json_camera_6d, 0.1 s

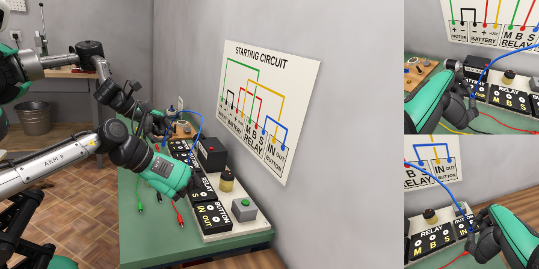R -42 121 587, 16 53 83, 91 24 -33, 0, tips 18 36 106, 18 58 108, 6 45 62, -10 43 56, -22 42 51. L -118 26 766, 38 92 3, -61 27 -74, 0, tips 18 -36 106, 19 -57 108, 6 -45 63, -11 -43 56, -22 -42 51. Base. Camera 482, 9 -91 -41
{"right": {"position": [-0.042, 0.121, 0.587], "rotation": [0.377, -0.811, 0.449, 0.912, 0.239, -0.334], "gripper": 0.000, "thumb": [0.018, 0.036, 0.106], "index": [0.018, 0.058, 0.108], "middle": [0.006, 0.045, 0.062], "ring": [-0.010, 0.043, 0.056], "little": [-0.022, 0.042, 0.051]}, "left": {"position": [-0.118, 0.026, 0.766], "rotation": [0.696, -0.267, -0.667, -0.610, 0.270, -0.745], "gripper": 0.000, "thumb": [0.018, -0.036, 0.106], "index": [0.019, -0.057, 0.108], "middle": [0.006, -0.045, 0.063], "ring": [-0.011, -0.043, 0.056], "little": [-0.022, -0.042, 0.051]}, "base": [0.000, 0.000, 0.000]}

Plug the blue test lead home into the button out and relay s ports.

{"right": {"position": [-0.005, 0.143, 0.566], "rotation": [0.426, -0.841, 0.334, 0.867, 0.274, -0.416], "gripper": 0.000, "thumb": [0.019, 0.049, 0.098], "index": [0.020, 0.046, 0.101], "middle": [0.006, 0.045, 0.063], "ring": [-0.010, 0.044, 0.055], "little": [-0.022, 0.042, 0.052]}, "left": {"position": [-0.077, 0.055, 0.716], "rotation": [0.687, -0.380, -0.619, -0.540, 0.304, -0.785], "gripper": 0.000, "thumb": [0.020, -0.051, 0.097], "index": [0.022, -0.042, 0.098], "middle": [0.006, -0.045, 0.063], "ring": [-0.011, -0.043, 0.055], "little": [-0.021, -0.042, 0.051]}, "base": [0.000, 0.000, 0.000]}
